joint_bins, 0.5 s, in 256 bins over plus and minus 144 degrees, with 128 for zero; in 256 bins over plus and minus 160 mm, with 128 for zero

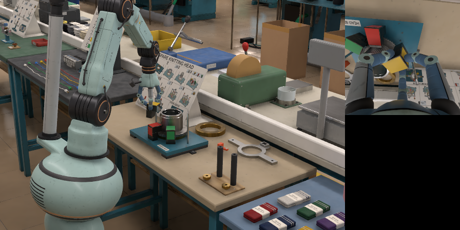R joints -27 12 114 -6 45 -30, 365 191 155, 0 0 -100, 49 87 0, 30, tips 0 -28 146, 10 6 140, -25 14 146. Torso joints 260. Base. Camera -891 -1615 937, 57 74 -35, 79 -61 0

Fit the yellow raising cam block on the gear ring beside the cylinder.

128 132 130 127 123 128 27 128 127 129 129 128 128 128 128 128 128 128 128 128
